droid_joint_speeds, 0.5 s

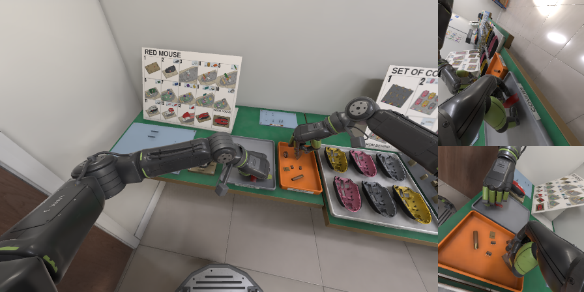R joints 66 59 -69 84 109 -67 -58, 498 -284 41, 0 0 -100, 27 96 0, 0, tips 21 44 81, 17 48 125, 6 44 74, -10 40 66, -22 39 60. L joints 62 14 -80 96 61 -54 -31, 432 -123 2, 37 -7 -93, 22 97 1, 14, tips 17 -27 106, 17 -67 108, 6 -44 74, -10 -40 66, -21 -39 60. Torso joints 380. Base. Head 0 48. Camera 102 -2 522, 67 0 -74, 0 -100 0

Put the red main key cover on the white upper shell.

[0.00, 0.00, 0.00, 0.00, 0.00, 0.00, 0.00, 1.00, 0.000, 0.000, 0.000, 0.000, 0.000, 0.000, 0.000, 0.000, 0.000, 0.000, 0.000, 0.000, 0.000, 0.000, 0.000, 0.00, 0.00, 0.00, 0.00, 0.00, 0.00, 0.00, 0.95, 0.000, -0.003, -0.001, 0.003, 0.012, 0.000, 0.000, 0.000, 0.000, 0.000, 0.000, 0.000, 0.000, 0.000, 0.000, 0.000, 0.000, 0.000, 0.000, 0.00, 0.00]
